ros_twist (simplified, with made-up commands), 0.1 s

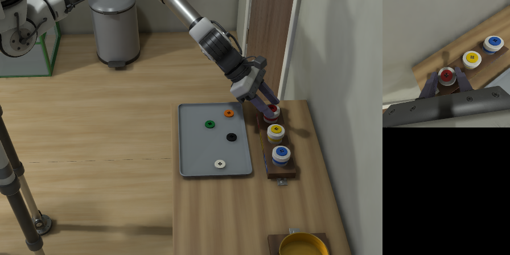R 818 -341 63, 51 -52 -69, -71 -70 0, 42. Base. Camera 238 -1142 975, 28 64 -72, 92 -40 0

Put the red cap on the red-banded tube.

twist: {linear: {x: 0.000, y: 0.000, z: 0.000}, angular: {x: 0.00, y: 0.00, z: 0.00}}
gripper: {position: 0.053}
cmd_vel: {linear: {x: 0.000, y: 0.000}, angular: {z: 0.00}}
